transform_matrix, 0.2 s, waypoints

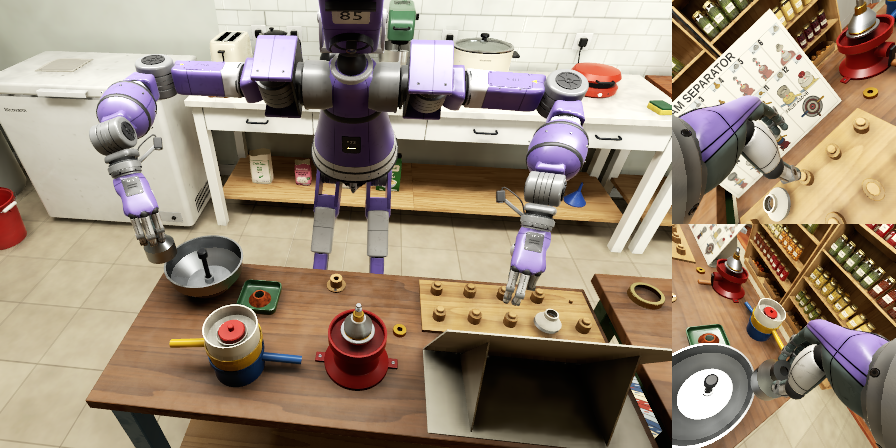R 444 -406 233, 0 0 -100, 81 58 0, 31, tips 15 23 124, 22 69 125, 4 69 125, -13 64 122. L 445 387 147, 1 0 -100, -97 24 -1, 64, tips 14 -7 125, 24 -86 126, 7 -86 125, -10 -40 66. Base. Camera 1124 70 827, -78 -8 -62, -10 99 0
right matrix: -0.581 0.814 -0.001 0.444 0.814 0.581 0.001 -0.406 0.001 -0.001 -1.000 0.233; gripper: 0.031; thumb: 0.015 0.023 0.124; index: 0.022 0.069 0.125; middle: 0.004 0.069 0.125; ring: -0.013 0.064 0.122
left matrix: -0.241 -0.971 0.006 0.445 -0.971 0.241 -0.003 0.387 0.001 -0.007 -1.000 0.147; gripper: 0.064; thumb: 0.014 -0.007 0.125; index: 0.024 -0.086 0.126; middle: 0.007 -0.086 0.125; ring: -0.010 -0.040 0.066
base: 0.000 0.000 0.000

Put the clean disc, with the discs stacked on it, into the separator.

right matrix: -0.581 0.814 -0.001 0.444 0.814 0.581 0.000 -0.406 0.001 -0.001 -1.000 0.234; gripper: 0.016; thumb: 0.016 0.038 0.120; index: 0.021 0.060 0.123; middle: 0.005 0.063 0.123; ring: -0.013 0.065 0.122
left matrix: -0.154 -0.988 0.014 0.441 -0.988 0.154 -0.002 0.437 0.000 -0.014 -1.000 0.130; thumb: 0.015 -0.008 0.125; index: 0.024 -0.086 0.125
